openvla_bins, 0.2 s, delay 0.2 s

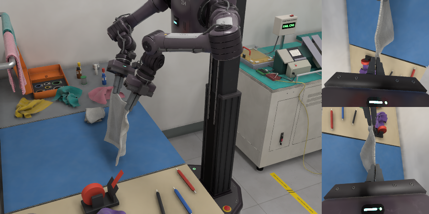R -185 -66 1483, -20 97 -14, -80 -25 -55, 2. L -122 2 1363, -45 85 26, 79 25 56, 2. Base. Camera 1744, -1 -86 -50

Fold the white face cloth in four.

128 128 128 128 128 128 0 128 128 128 128 128 128 0 127 128 128
